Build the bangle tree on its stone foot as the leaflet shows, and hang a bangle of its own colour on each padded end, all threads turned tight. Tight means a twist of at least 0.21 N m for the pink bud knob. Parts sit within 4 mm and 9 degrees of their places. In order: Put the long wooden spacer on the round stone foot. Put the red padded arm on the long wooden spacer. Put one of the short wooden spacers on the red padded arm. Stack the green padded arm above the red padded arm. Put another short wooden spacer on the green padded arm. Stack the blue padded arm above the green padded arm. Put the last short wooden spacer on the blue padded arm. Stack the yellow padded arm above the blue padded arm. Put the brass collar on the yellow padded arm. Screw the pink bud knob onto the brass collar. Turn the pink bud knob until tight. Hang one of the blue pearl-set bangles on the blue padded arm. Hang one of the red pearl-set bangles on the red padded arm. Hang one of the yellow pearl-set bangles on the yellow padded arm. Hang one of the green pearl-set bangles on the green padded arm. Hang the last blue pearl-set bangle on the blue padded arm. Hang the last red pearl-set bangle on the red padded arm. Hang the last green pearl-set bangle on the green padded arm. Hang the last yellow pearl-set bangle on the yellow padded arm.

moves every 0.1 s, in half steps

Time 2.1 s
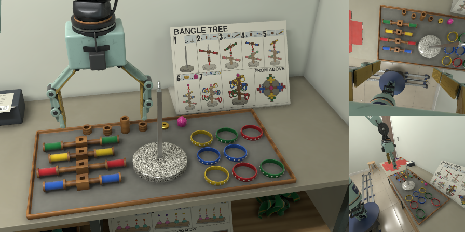C534 R461643458500600500598500518176e451469382

R500500500500500500460
R498504507500500500460
R496508517500502500460
R492516535502508495460
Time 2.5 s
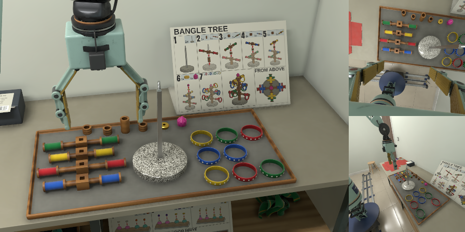C534 R461644461500600500599500517151e451470383

R490524553505514492460
R489530568510522488460
R493532571513528484460
R494530570515530484460
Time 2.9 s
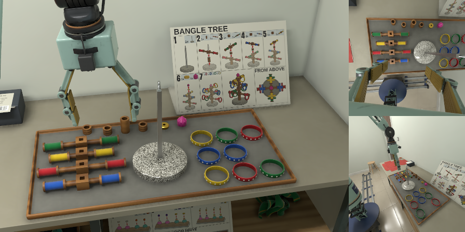C534 R459650473508600504600491502136e447475393

R497532572518530485460
R500532575520532486460
R498532575521532488460
R501534577521530488460
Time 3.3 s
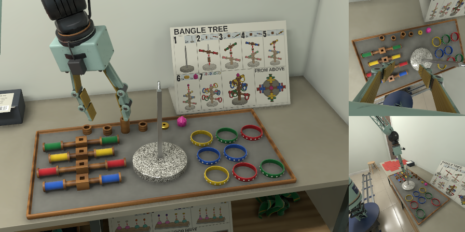C534 R458657490521597513595483475083e441483404

R503534576524530489460
R503534576524530491468
R504534573525530493500
R504536573528530494500
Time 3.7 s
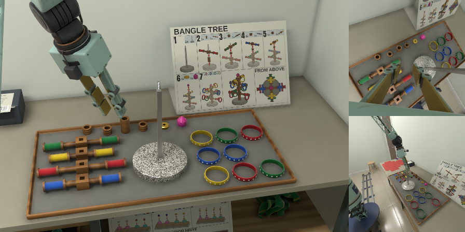C534 R459665506530593521586483451044e437492415

R505536571528528494500
R504534567528528496500
R505534564529528498500
R504532556527526498500
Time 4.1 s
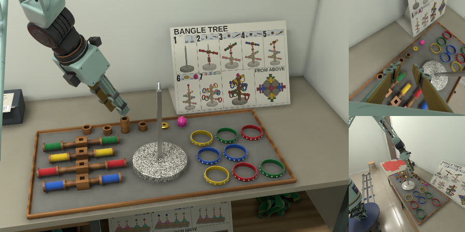C534 R460673520537588530572492432044e433502425

R503532548523520500500
R501528536517514500500
R500522523511508500500
R500512513
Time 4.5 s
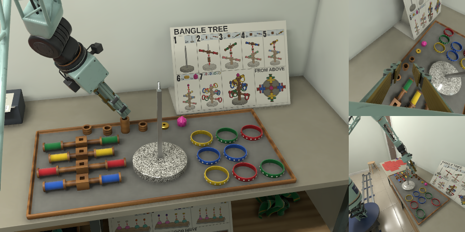C534 R459679526540585534565499424044e431509431

R501506504
hold
hold
R500500500
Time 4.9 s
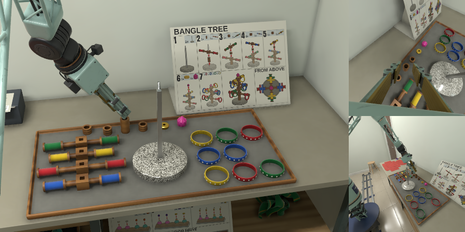C534 R460679527540585534566499425044e431509432

hold
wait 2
R501508502
R503518503
R507534506503500501500
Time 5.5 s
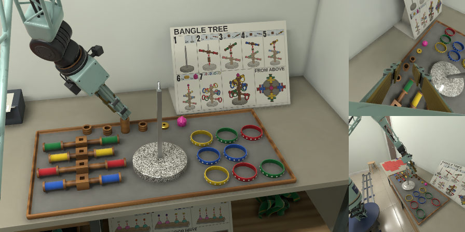C534 R460681527540585534566499425044e431511433

R508544510
R511550511
R510546509
R507532506
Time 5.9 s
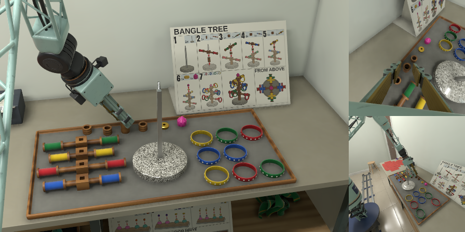C534 R462691529540585535566500424044e432518438

R503520503500500500476
R501508502
R501502502
hold
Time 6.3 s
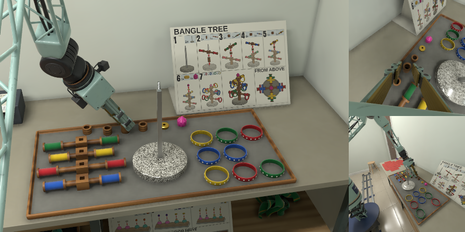C534 R462693529540585535565500424040e432520440

hold
hold
hold
hold
R500488500
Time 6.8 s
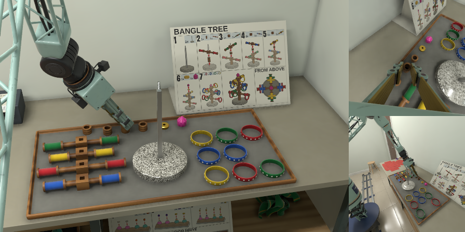C534 R462693530540585535566500424028e432520440

R501474497
R505446492
R511426485500502500500
R522410473499508503500
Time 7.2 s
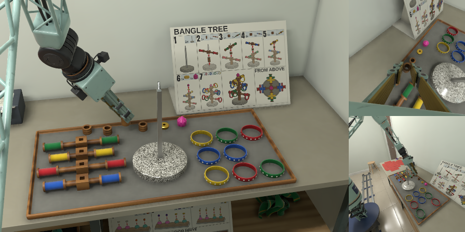C534 R463683528540584535565501424028e433512434

R529404463499514503500
R531402458499520503500
R533404456499522503500
R532406454498522501490
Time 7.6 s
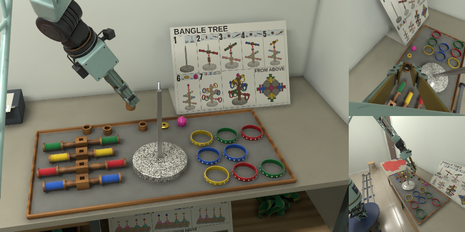C534 R470663520542585532556503417028e437497421

R532404454498522501500
R532404454497524499500
R533406451497524499500
R532406449497524499500
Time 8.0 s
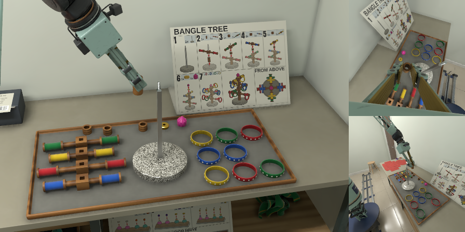C534 R477642510545586525543504410028e440485407

R535408446497524497500
R539414445495526498500
R541420444494526496500
R543440443494522496500
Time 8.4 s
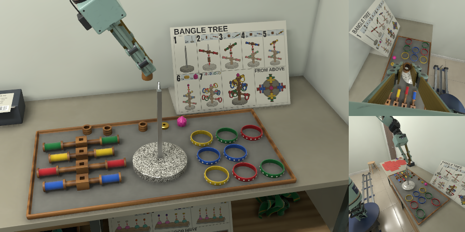C534 R483626500548586518529503404028e442476394

R540464449496516495500
R533488462496510495500
R519498478
R509504490
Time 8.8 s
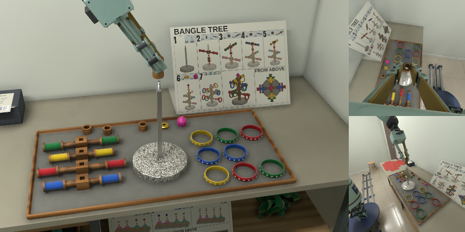C534 R491619490551585511520501402028e444473389

hold
R501500497
hold
hold
hold
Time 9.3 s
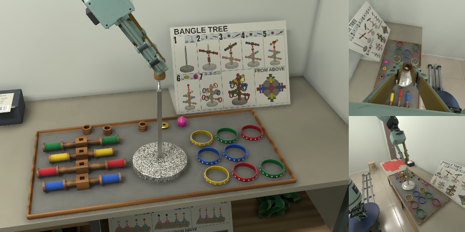C534 R492619489552585510520500402028e444473389

hold
R498510501499502503500
R496522501497502503500
R499530503
R500530500
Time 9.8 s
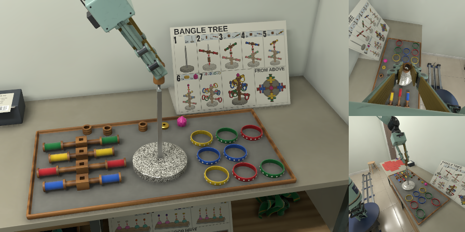C534 R491623490551586508518499402028e444475392

R500532500
R500536500
R500542500
R500546500
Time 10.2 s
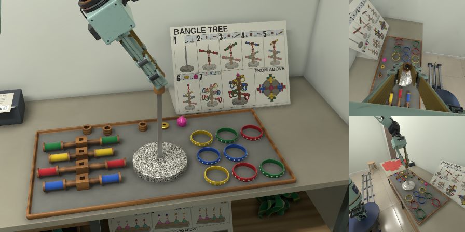C534 R491631490551586509519499402028e445478396

R500560500
R500572500
R500578500
R497580499
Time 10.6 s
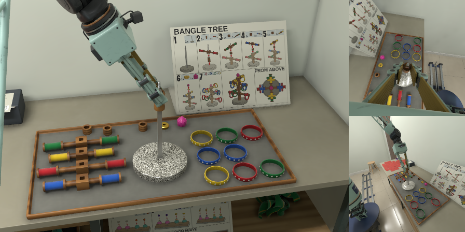C534 R491645490551585508518499402028e445484405

R500578500
R500578500
R499578498
R497578499
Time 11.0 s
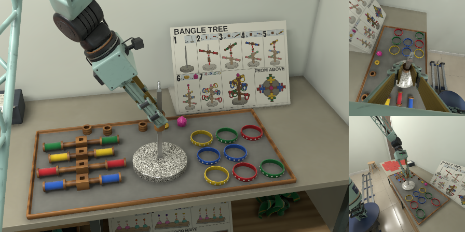C534 R491660490551585508518499402028e445493416

R500578500
R500578500
R500576500
R500568500
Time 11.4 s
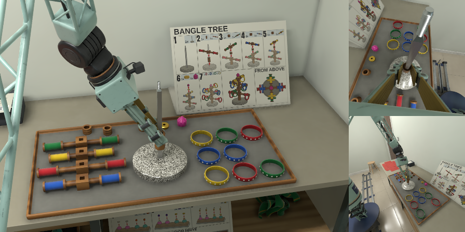C534 R491679490551585508518499402028e446503426

R500548500
R499528498
R499510498
R500504500500500500516
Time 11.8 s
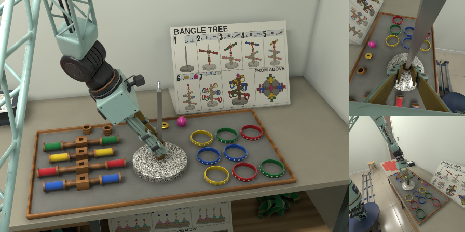C534 R491686490551585509519499402028e446508430

R500502500
hold
hold
hold
hold
